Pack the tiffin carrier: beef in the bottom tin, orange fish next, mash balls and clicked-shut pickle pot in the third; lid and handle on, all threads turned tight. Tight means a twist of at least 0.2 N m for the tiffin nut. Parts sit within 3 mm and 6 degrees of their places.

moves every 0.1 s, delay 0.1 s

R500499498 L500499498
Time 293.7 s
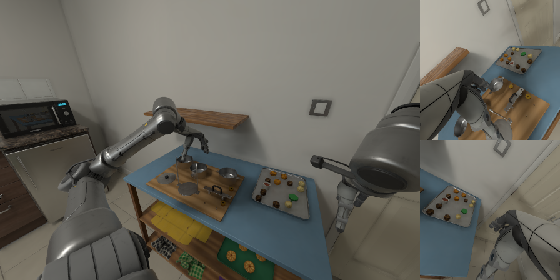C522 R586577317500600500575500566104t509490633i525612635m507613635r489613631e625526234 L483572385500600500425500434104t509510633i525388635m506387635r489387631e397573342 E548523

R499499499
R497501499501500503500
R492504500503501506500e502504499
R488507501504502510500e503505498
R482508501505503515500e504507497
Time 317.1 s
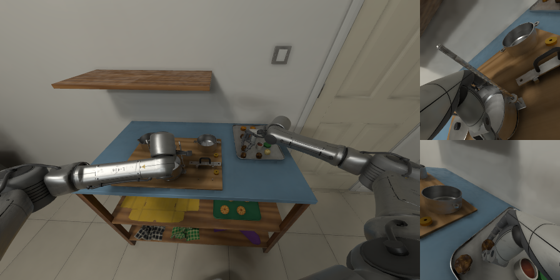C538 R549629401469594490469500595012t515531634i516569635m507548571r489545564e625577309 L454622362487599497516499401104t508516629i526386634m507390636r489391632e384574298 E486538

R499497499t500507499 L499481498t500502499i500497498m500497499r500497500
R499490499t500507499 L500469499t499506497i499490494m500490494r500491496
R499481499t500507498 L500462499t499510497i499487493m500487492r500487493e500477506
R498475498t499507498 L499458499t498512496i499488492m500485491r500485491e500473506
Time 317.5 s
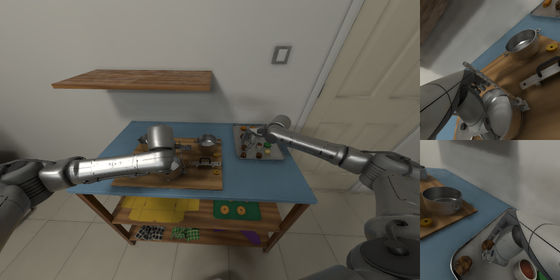C538 R548628401469594490469500595012t515530635i516569635m507548571r489545564e625577309 L454615362487599497516499401104t508518628i526383633m507386634r489388631e384571298 E486538

R494474497500501500500t499507498 L499458499t499511492i500490492m500487491r500486491e500474505
R482479494499502500500t499507498 L499458499t499508492i500492493m500490492e500476504
R469485491499504499500t499507499 L499459498t500503494m500495495r500492494
R453489488500506499500t499507499 L499461499t500499499
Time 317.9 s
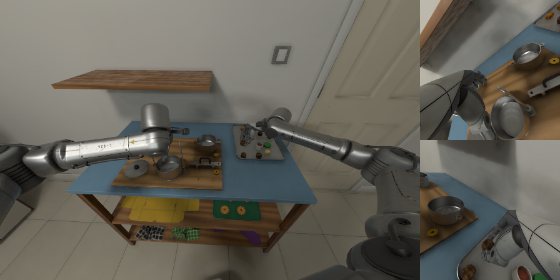C538 R545619400469594490470500596012t515530634i516569635m507548571r489545564e625573311 L453598362487599497516499401104t506533620i525369622m507368623r489370621e383560300 E486538

R442490485500507500500t499507499 L498466500
R435488483499509500500t499507498 L493477502500502499500
R434485483499509500500t499507498 L486490506500504499500
R433485483500508500500t499507498e453512530 L474504512501506498500
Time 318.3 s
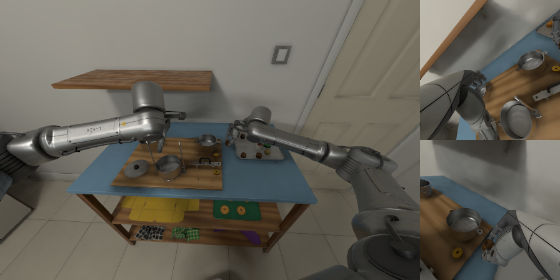C538 R524614395468595492480501598012t515530635i516569635m507548571r489545564e615579318 L453585362487599497515499401104t506532620i525366620m507367621r489365617e383552301 E486538

R434487483500506500500t499507498e450509529 L463515518501508498500
R433488483500505500500t499507498e445508528 L453519524501513497500
R433488483500503500500t499507498e441506526 L446519530501517496500
R434487483500503500500t498507499e439503523 L444520534501518495500
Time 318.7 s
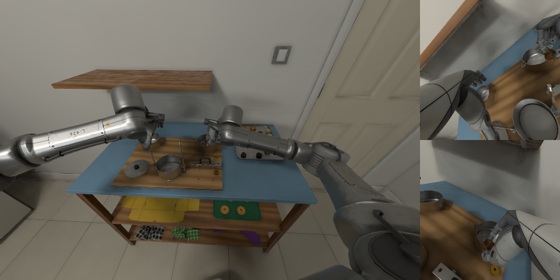C538 R493609388468595495491502600012t515530634i516569635m507548571r489545564e595584330 L437590371490600499499499400104t506532620i525366620m507367621r489365617e374555293 E486538

R435487483500503500500t498507499e438500520 L445522535501517495500
R435488482500503500500t498507499e436498516 L447523536501515495500
R436489480500502500500t498507498e436496512 L448522537501513496500
R440490477500503500500t498507498i501494499e439496507 L451520536501511497500
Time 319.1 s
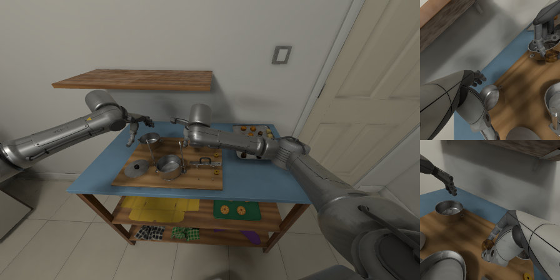C538 R469604382468595496495502600012t515530635i516569635m507548571r489545564e570584339 L418599384496600499478499402104t506532620i525366620m507367621r489365617e367559285 E486538

R446493474500503500500t498507498e444497503 L457518531501509498500
R460497471500503501500t498507498e458501499 L469513523501506499500
R476503470500503501500t498507498 L480508515501503500500
R492510470500503501500t498507498i501493498 L492503507
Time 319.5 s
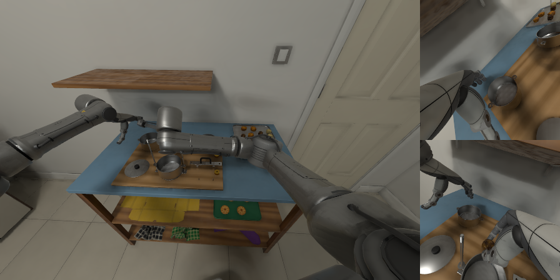C538 R447602372468595497499503600012t515531634i516570636m507548571r489545564e548583340 L400606397500600499465499406104t506532620i525366620m507367621r489365617e371560288 E486538

R502517473499503500500t498506498
R506524481499502500500t498506498
R505528490t498507499 L501500499501500500500
R503531496500501500500t498507499e506515493
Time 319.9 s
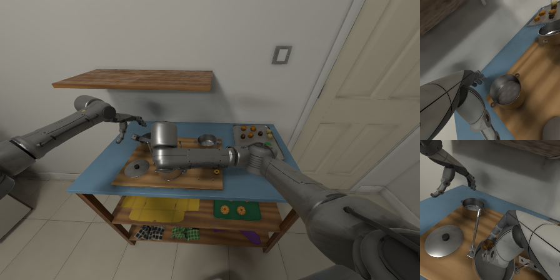C538 R445608361467594498503503600012t515530634i517569635m507548571r489545564e545589338 L398607400500600500464500407104t506532620i525366620m507367621r489365617e372561290 E486538

R501531499t498507499
R501528499t498507498
R502522499t498507498 L502498499
R502512499t498507498
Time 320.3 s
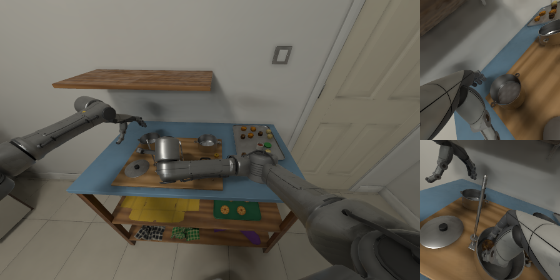C538 R446623360468595498504503600012t515530634i517569635m507548571r489545564e547596334 L398608400500600501464501407104t506532620i525366620m507367621r489365617e372561290 E486538

Rt498507499
Rt498507499
Rt498507499
Rt498507498
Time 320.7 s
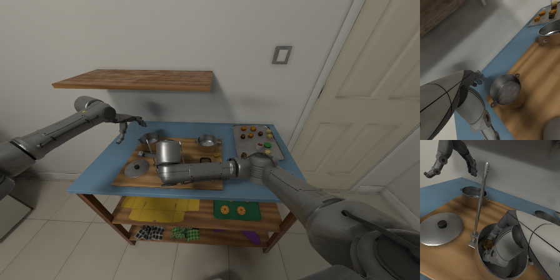C538 R446625360467595498504503600012t515530635i517569635m507548571r489545564e548598334 L398608400500600501464501407104t506532620i525366620m507367621r489365617e372561290 E486538

Rt498507498
R502499500t498507498 L502499499
R503500500t498507498 L503499499
Rt498507498
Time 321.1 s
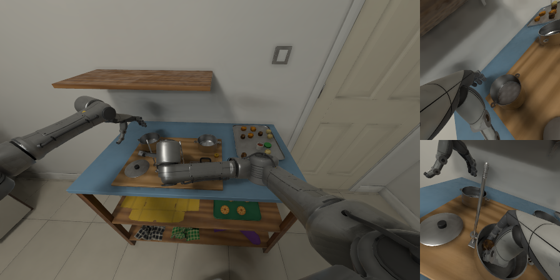C538 R446625361467595498504503600012t515530634i517569635m507548571r489545564e548598334 L398608400500600501464501407104t506532620i525366620m507367621r489365617e372561290 E486538

R502499499t498507498 L502498499
Rt498507499
Rt498507499
Rt499504499i501496499
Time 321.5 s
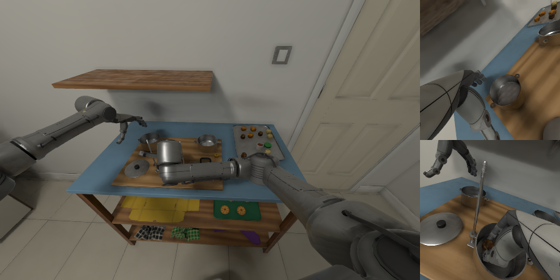C538 R446625361467595498504503600012t515530634i517569635m507548571r489545564e549598334 L398607400500600501464501407104t506532620i525366620m507367621r489365617e372561290 E486538

R501498500t500501500i500499500
R501495499t500500499i500501500
R501487499t500499500
R501477499i500501500
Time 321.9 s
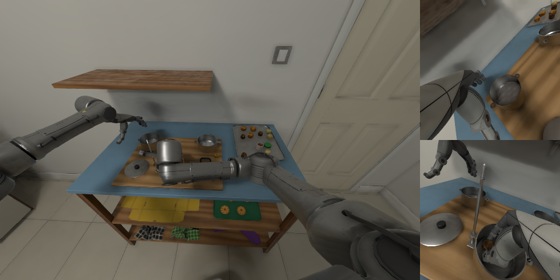C538 R446624361467595498504503600014t515529634i517571636m507548571r489545564e548597334 L398607400500600501464501407104t506532620i525366620m507367621r489365617e372561290 E486538

R501468499t500499500i500501500e495482509
R500464501500499499500t500496500i500504500
R496466504500497497500t499493500i500508500m500500502r500499503
R494473509500495495500t499491500i500510500m500501504r500499505
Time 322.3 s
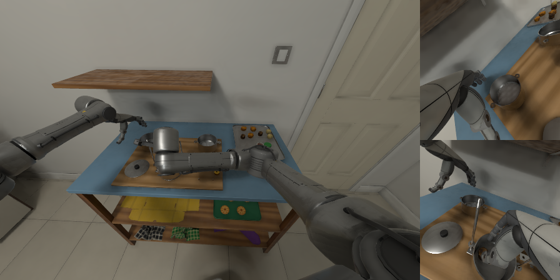C538 R446611361468595498503503600018t515526634i517573636m507548571r489545564e547591337 L398607400500600501464501407104t506532620i525366620m507367621r489365617e372561290 E486538

R497481515500495495500t499493500i500509500m500500506r500499506
R507487522501494495500m500500506
R523491529501494494500m500499505r500500503
R537495534501494494500e532485507
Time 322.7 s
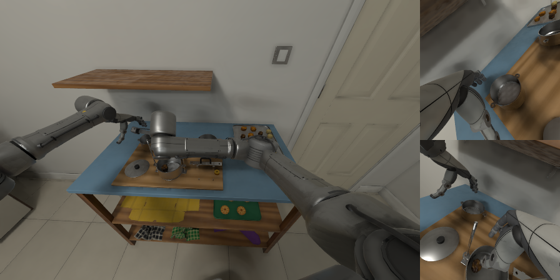C538 R447604368476597496495503600031t513519634i517583636m507548578r489544570e545583340 L398607400500600501464501407104t506532620i525366620m507367621r489365617e372561290 E486538

R548498536501494494500e542487505
R555499536501494494500e547490502
R558502535501494495500e547492499
R558504533501494495500e546494496
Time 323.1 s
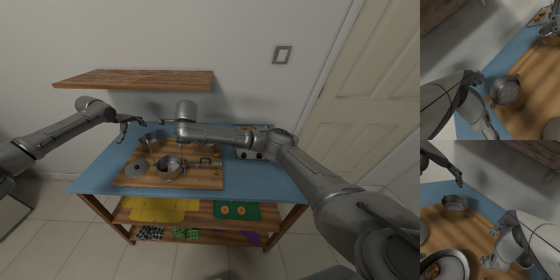C538 R467604383485599495487503599031t513518634i517584636m507547580r489544571e560577342 L398607400500600501464501407104t506532620i525366620m507367621r489365617e372561290 E486538

R558507532502494494500e543494494
R558510531502494494500e541494492 L501499499
R558511531502494494500
R559512530502494494500
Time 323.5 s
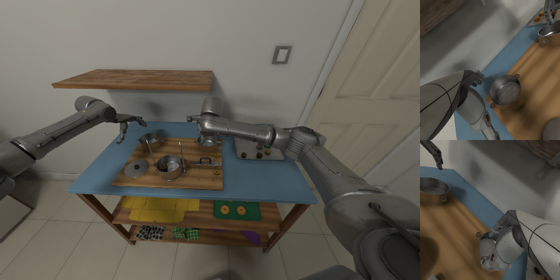C538 R491608397494600497478502598031t513518634i517584636m507547580r489544571e579574340 L398607400500600501464501407104t506532620i525366620m507367621r489365617e372561290 E486538

R558513529502493494500
R557513529503493494500
R557512529503493494500e525492491
R558512529503493493500
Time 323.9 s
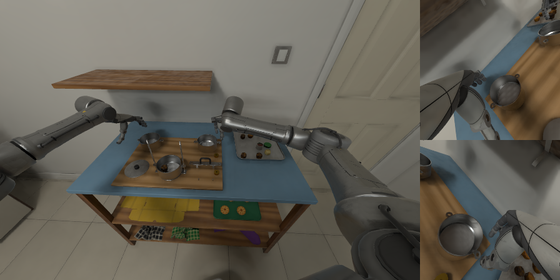C538 R515614410503600499468501595031t513518634i517584636m507547580r489544571e593573335 L398608400500600501464501407104t506532620i525366620m507367621r489365617e372561290 E486538

R558511530504492493500
R556511528504492493500
R551511526504493494500
R543510521504494494500
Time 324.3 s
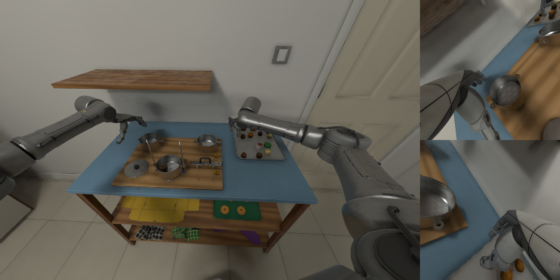C538 R536618421511599504459501591031t513518634i517584636m507547580r489544571e602569331 L398607400500600501464501407104t506532620i525366620m507367621r489365617e372561290 E486538

R531508515503496496500
R519504509502497498500
R508501503
hold
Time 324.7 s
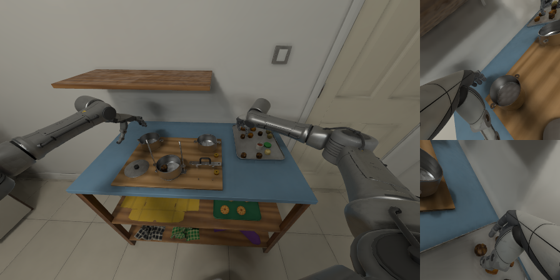C538 R551622429516598509452500588031t513518634i517584636m507547580r489544571e605569329 L398607400500600501464501407104t506532620i525366620m507367621r489365617e372561289 E486538

hold
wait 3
R498498498
hold
hold
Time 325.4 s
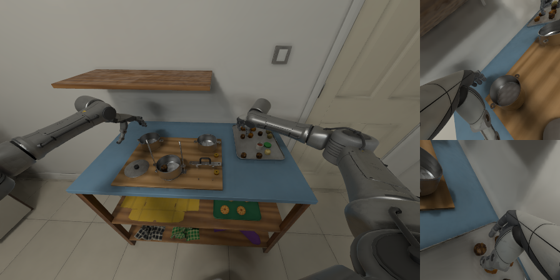C538 R551622429517598509452500588031t513518634i517584636m507547580r489544571e605569329 L398607400500600501464501407104t506532620i525366620m507367621r489365617e372561290 E486538

hold
R499506499t501504500i500497500
R499513499t501506500i499495500
R500518499500500499500t501506500i499495500
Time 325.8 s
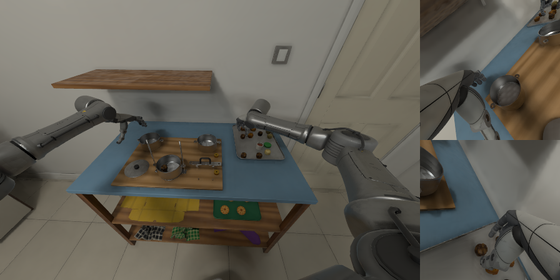C538 R550623429517598509453500588028t514520634i517582636m507547580r489544571e605570329 L398607400500600501464501407104t506532620i525366620m507367621r489365617e372561290 E486538

R500517499t501505500i500494500
R500510499t501505500i500493500
Rt501504500i500493500
Rt501505500i500494500
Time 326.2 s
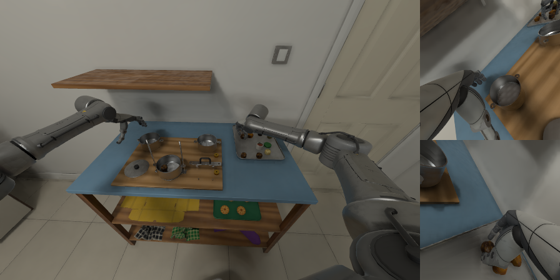C538 R550629429517598509453501588018t515527634i516575636m507547580r489544571e604573329 L398607400500600501464501407104t506532620i525366620m507367621r489365617e372561289 E486538

Rt501505500i500493500
Rt501505500i500493500
Rt500501499i500497499
Rt500505498i501494498m500500499r500500499
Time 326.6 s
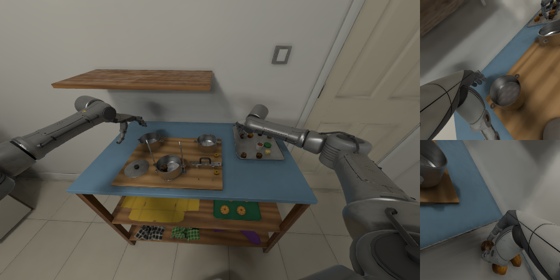C538 R550629429517598509453500588012t515530635i516570636m507547580r489544571e604573329 L398607400500600501464501407104t506532620i525366620m507367621r489365617e372561290 E486538

Rt500506498m500500497r500500497
Rt501507499
Rt500507499i500494499m500500496r500500497
Rt500506499m500500497r500500497
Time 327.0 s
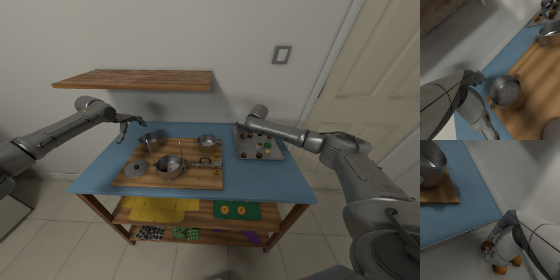C538 R550629429517598509453501588011t515530634i517569636m507547577r489544569e604573329 L398607400500600501464501407104t506532620i525366620m507367621r489365617e372561290 E486538

Rm500500497r500500497
Rt500506499i501494498m500500497r500501497
R500496499t500506499m500500497e498497501
R500488499t500506499e499492502
